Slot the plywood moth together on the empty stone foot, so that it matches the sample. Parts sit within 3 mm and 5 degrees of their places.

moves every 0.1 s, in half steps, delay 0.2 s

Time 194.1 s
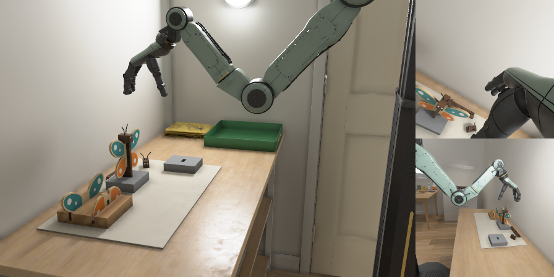C516 R447551577500600500407500536115t519487648i527625649m505626650r484626645e539552556

hold
Rm500498500
Ri497500500m500477498r500488501
Ri495500500m501448482r500451492
Ri493500499m502437455r502431465
Rm502456451r503443438
Rm502482467r504475447
Rm501496487
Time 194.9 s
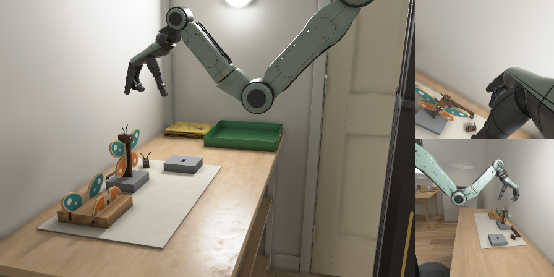C516 R447551577500600500407500536090t519487648i522623649m506570628r483573634e539552556

Rm500499493r500500492
Ri500501500m500500494
R496506502t500503501i500497500
R490514506498498500500t500507501i500493500
R489520511498496500500t500510501i500491500
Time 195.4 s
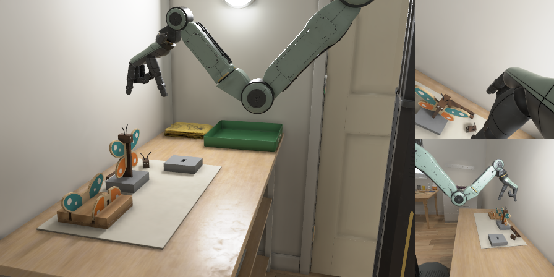C516 R447551577500600500407500536080t520487647i520621650m508552591r487548580e539552556

R487520513498496500500t500510500i500491500
R487520511496496500500t500510500i500491500
R487518511496496500500t500510500i500490498
R489520511496496500500t500510500i500489492
R489520511496496502500t500510495i501490487
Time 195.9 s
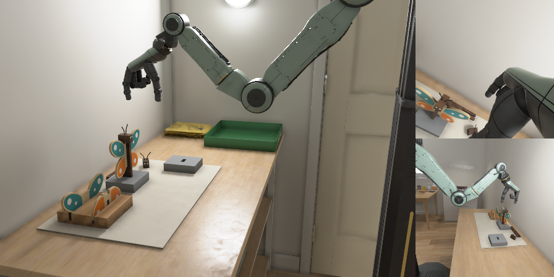C516 R444556579501600498406501533060t520501649i520607650m508553590r487548580e539552558

R487520511496496502500t500511488i502491484
R487520511496496500500t501509484i501495491
R487520511496496502500t502507486i501497495
R487518513496496502500t501505491i500497498
R489520513494496502500t501504497i500501500
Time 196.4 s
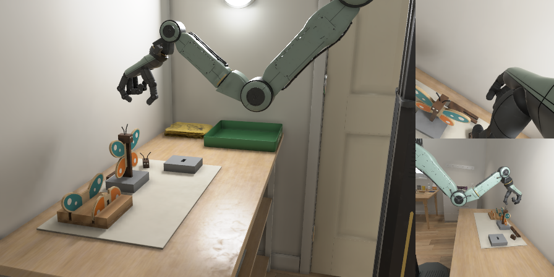C516 R440562582501600494404502529033t521519637i522590632m508553590r487548580e539551561

R487518511494496502500t500505499i501496498m500500499r500500499
R487520511494498502500t500499499i500499499m500500501r499500500
R487520511494498502500t500499500m500500501r499500500
R489520511492498502500t500503500i501495499m500500498r500500499
R489518511492498502500t501500500i500500501m500500499r501500500
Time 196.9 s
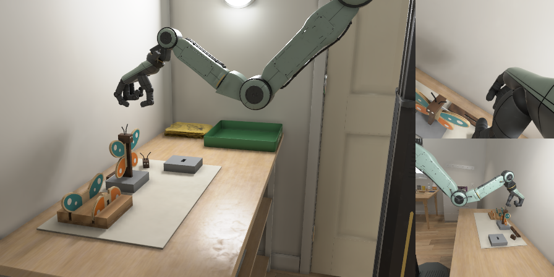C516 R437568585499599489403502526025t522525629i522586630m508553589r487548579e539551564

R489520513494498502500t500502499i500499500
R487520513494500502500t500499500i499503501m500500501r500500501
R487520511492500504500
R487520511492500504500
R489520513494500502500
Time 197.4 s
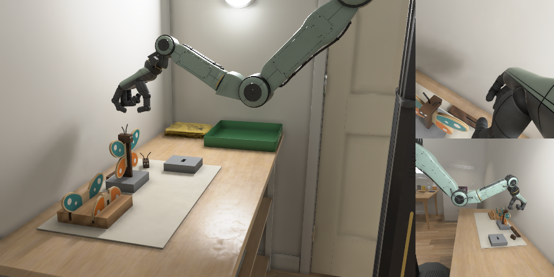C516 R433573588498598482403503524024t522526628i522585630m508553589r487548580e539549567

R489520513494500502500
R487520511492502504500
R487520511492502504500
R489520511494502502500
R489520513494502502500
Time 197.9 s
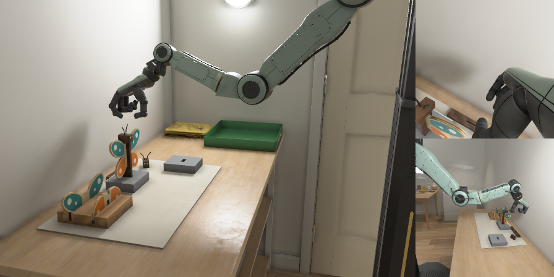C516 R430579591496597476403502523025t522525629i522587631m508553589r487548580e538548570

R489520513494502504500
R489520511494504504500
R486520509494504502500
R487520511496502502500
R489520511496502502500
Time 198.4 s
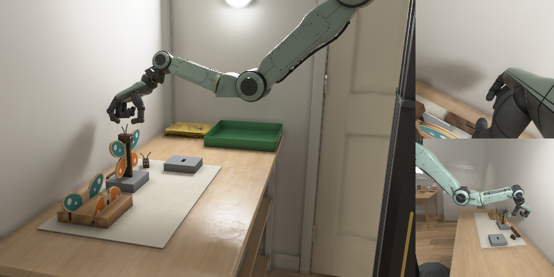C516 R426585594493595469403501525025t522525629i522587631m508553589r487548580e537546572

R489518511496504502500
R492512508
R498506504
R500502500500500502500
hold
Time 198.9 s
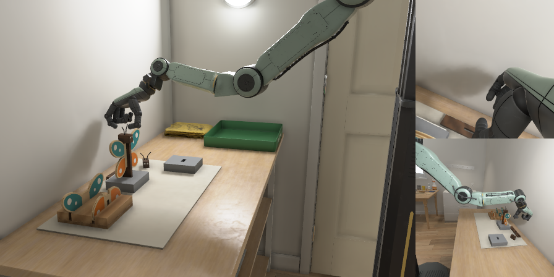C516 R422590597491593465404501528025t522525629i522587631m508553589r487548580e535543574

hold
R500504500
R500514500e500514500
R500528500e500532500
R500542500e500542500
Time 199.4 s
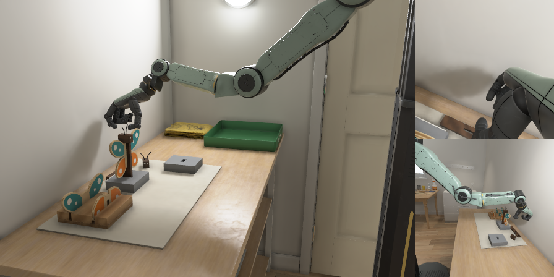C516 R422590597490593465404500528025t522525629i522587631m508553589r487548580e535543574

R500550500e500542500
R500548500e500540500
R500542500e500540500
R500538500e500540500
R500540500e500540500
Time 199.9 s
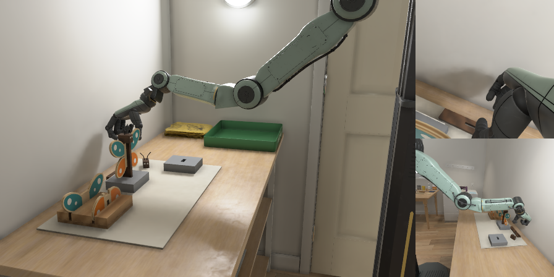C516 R422602597490593465404500528025t522525629i522587631m508553589r487548580e535554574

R500538500e500540500
R500538500e500540500
R500538500e500540500
R500538500e500540500
R500532500e500540500
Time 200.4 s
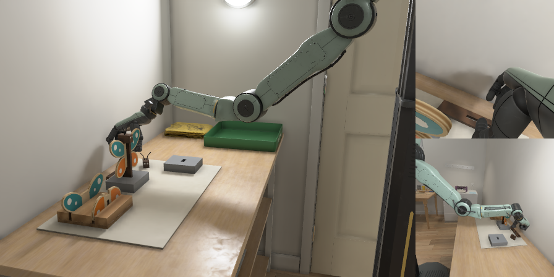C516 R422613597490593465404500528025t522525629i522587631m508553589r487548580e535565574

R500520500e498532500
R500508500
hold
hold
hold
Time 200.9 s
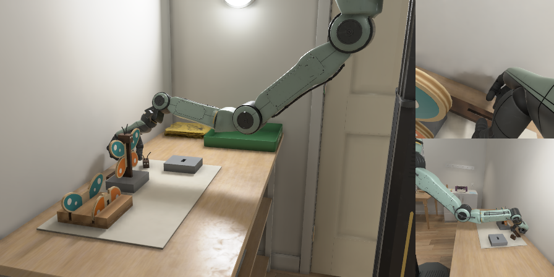C516 R422620597490593466404500528025t522525629i522587631m508553589r487548580e535574575

R500518496
R498536492t500502500i500498500
R498540492i500498499
R498534494t500506499i501494498m500500498r500500497
R500522496t500500499i500499500m500500501r500501500
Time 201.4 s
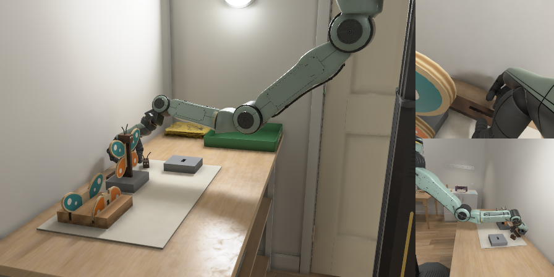C516 R422624596490593465404500527025t522526629i522587631m508553589r487548580e535574574

R500508498t500503499i500497499m500500499r500500499
Rt500499501i500502501m500500501r500500501
Rt500499501r500500501
hold
hold
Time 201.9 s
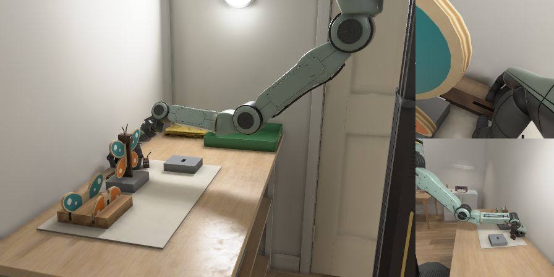C516 R422629595490593466404500528019t522530628i523583630m508553589r487548579e535574574

Rt500502500i500496500
Rt500504500i500495500
Ri500495500
Rt500503500i500500499
Ri500501499
Rt500502500
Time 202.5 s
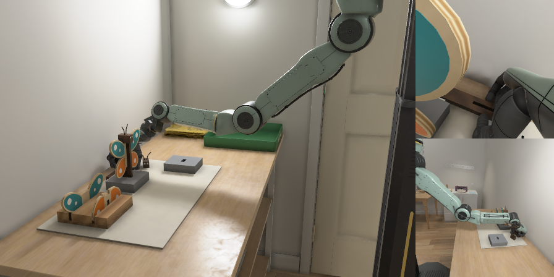C516 R421629595490593466404500528015t522533628i523582631m508553589r487549580e535574574

Rt500499499i500496499
Rt500504498i501491498m500500497r500500497
Rt501510496i502487495m500500496r500500496
Rt501511496i502488495m500500496
Rt501513496i502488496m500500496r500500497
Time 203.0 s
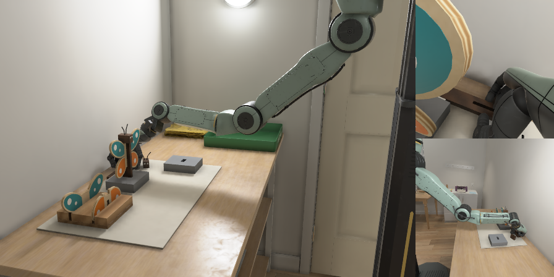C516 R422629595490593466404500527013t522534628i523579629m508553588r486549578e535574574

Rt501509497i501491497m500500496r500500497
Rm500500496r500500497
Rt501510496i502489496m500500496r500501497
Rt501511496i502488495m500500496r500501497
R500494500502500500500t501512496m500500497r500501497
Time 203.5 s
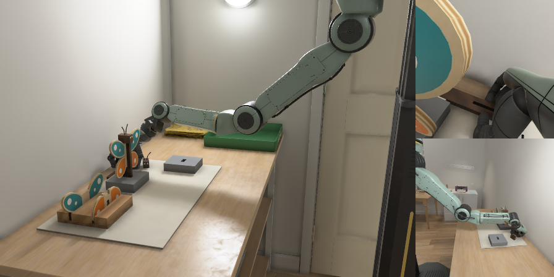C516 R422629595490593466404500528012t522535628i523579630m508553581r487549573e535574574

R502480502504500504500t501512495m500501497r500501497
R504460508510502509500t501508497i502491497r500501497
R511442515517504517500t501504498i501495498m500501498r500501498
R517434519521502521500t501506498i501493497
R521426525525502521500t501508497i501492496
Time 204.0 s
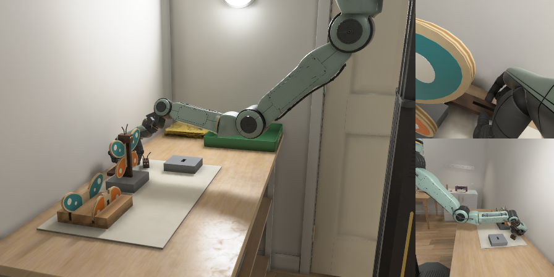C516 R422623596485595472404493528012t522535628i524579630m508554576r486551568e538577572

R523422529527504521500t501509497i502491496
R525426529527502521500t501511496i502489496
R525430527529502519500t501512495i502488495
R527434525531502516500
R529440521533500516500t501514495i502486494
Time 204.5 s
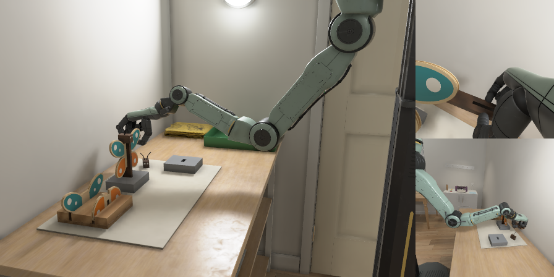C516 R428602605465594496409467526012t523535628i524579630m508554575r486551567e549586568

R529446519533498514500
R529452517533496510500
R531458514534494508500
R533464510534494508500
R534470506532492506500
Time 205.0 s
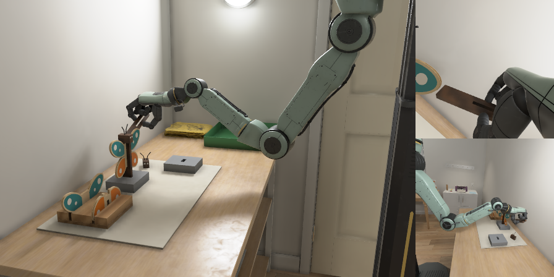C516 R436586611453585524415449511012t523535628i523578630m508554575r486551567e557592565

R534476504532488504500i502487494
R534484504532486502500t501513495
R534488502532486502500t501514495
R534492496532484500500
R536496494530482498500
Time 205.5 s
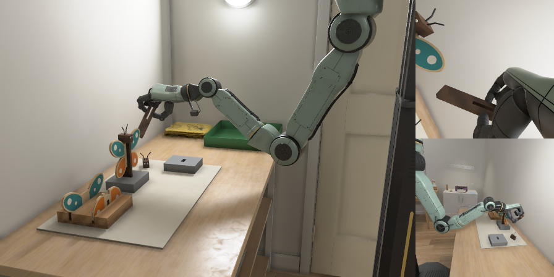C516 R445579614445571545417446484012t523535628i523578630m508554575r486551567e565597562

R536498494528480497500
R534504494528478497500
R534508492526476497500
R536510490524476497500
R535510488524476497500
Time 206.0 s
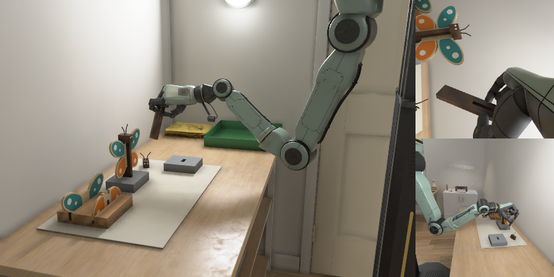C516 R455578612437557552423456454012t522535628i523579630m508554575r486551567e574600560

R533514486524474497500
R533516486524472497500
R533518486522472497500
R531520486520472497500
R531522486520472497500
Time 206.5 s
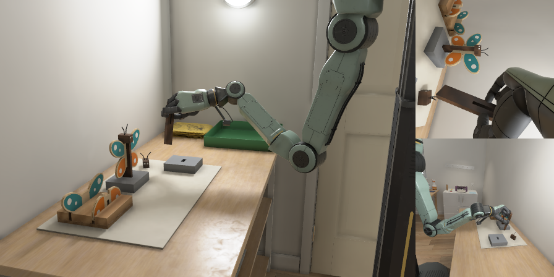C516 R464581608425547547437472428012t522535629i523579630m508554575r486551567e581602559

R531524484520472499500
R529526486520470499500
R525528487518470499500
R519528489516474499500
R514528495512478499500
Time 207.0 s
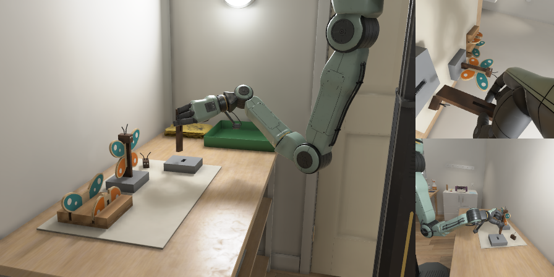C516 R472586603414538534459490409012t522535629i523579630m508554575r486551567e585603558

R506524498508484500500
R502514500
R500508500500498498500t501509496i502491496
Rt500506498i501493498
hold
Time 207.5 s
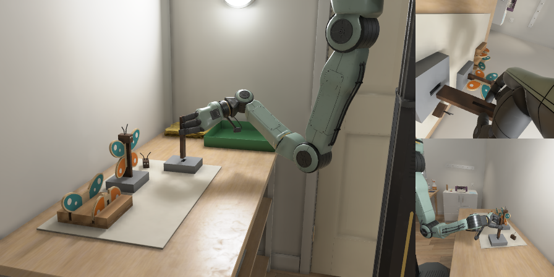C516 R475592602410535524473497404012t522535629i523579630m508554575r486551567e586603560

hold
hold
hold
R502508500
R502516500498498500500
R502512500
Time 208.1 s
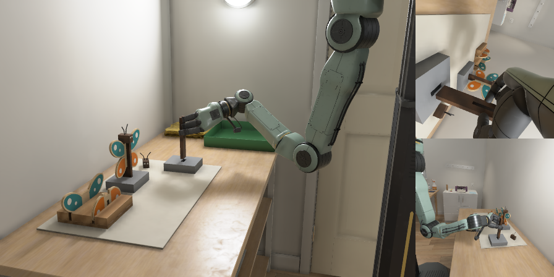C516 R475593602410536524473498404012t522535629i523579631m508554575r486551567e585603560

R500506500
R500506500
R500506498
R500506500
R500506500
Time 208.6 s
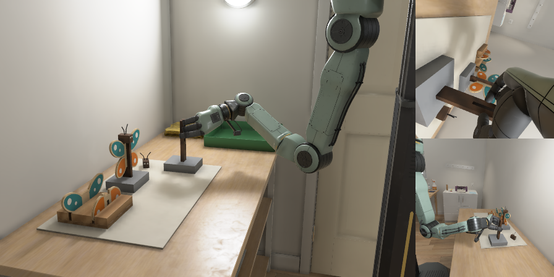C516 R475596601410536523474497403012t522535629i523579631m508554575r486551567e586603559

R500504500
hold
hold
R500508500
R500514500
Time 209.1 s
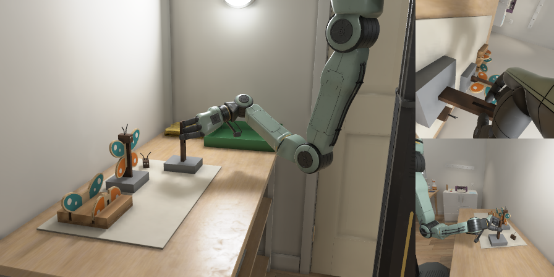C516 R475597601410536523474497403012t522535629i523579631m508554575r486551567e586603559

R500514500
R500512500
R502510500
R502506500
hold
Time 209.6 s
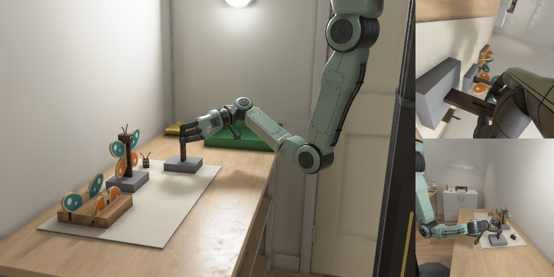C516 R475600601410536523474497403012t522535629i523579631m508554575r486551567e587603558

R500502500
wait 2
Rt501503499i501496498
Rt501500500i500499500
Rt500499500i500501500
hold
Rt500499500i500501500
Rt500498500i500501500
Rt500496500i500503500
Rt500497500
Rt500499500m500499504r500499503
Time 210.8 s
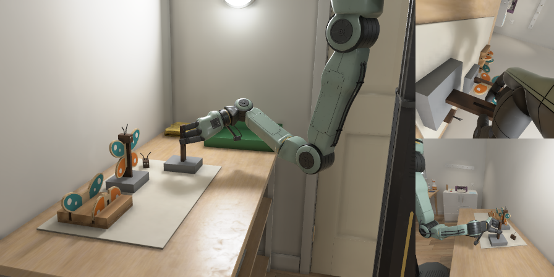C516 R475601601410536523474497403016t522533629i523581631m508554575r486551567e587603558

Ri500500499m500498508r500497507
R504496498t500497500i499503499m500499510r500497508
R512492495t500496500i499504500m500500507r500499507
R524488495m500500506r500500505
R536482492i500501500
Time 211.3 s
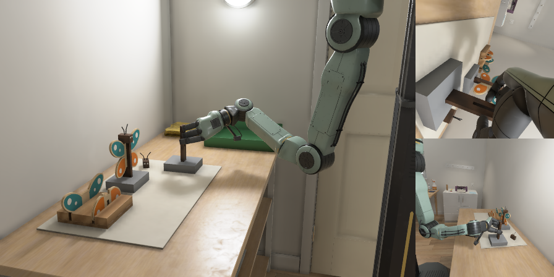C516 R475600601410536523474497403020t522529629i523584630m508552583r486548574e588603558

R544486490r500500502
R544500490
R530506492
R512504497m500500501
hold
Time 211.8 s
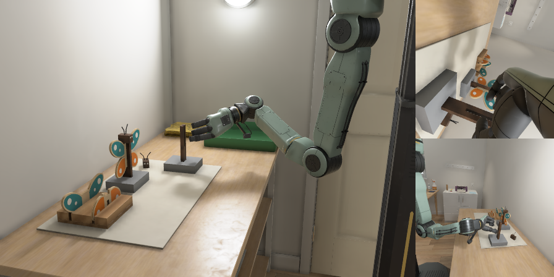C516 R485598599410536523474497404024t522526629i522587631m508552589r486548579e593605553

hold
Rt501499501i500502502
Rt501494509i500509511m499502513
Rt501480519i501523519m498512537
Rt500471518i506531515m499545554
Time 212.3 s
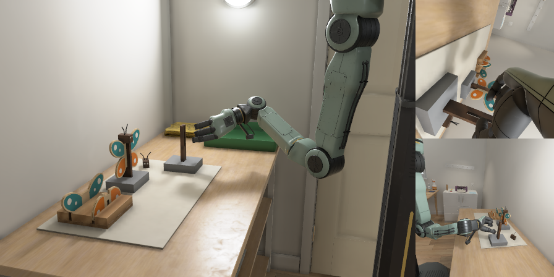C516 R487598599410536523474497403025t522526629i522587631m508552590r486548580e594605552

Rt500470508i506526505m501568542
Rt497483500i507511499m502549520
Rt497492498i504503499m502527501
Rm501512499
hold
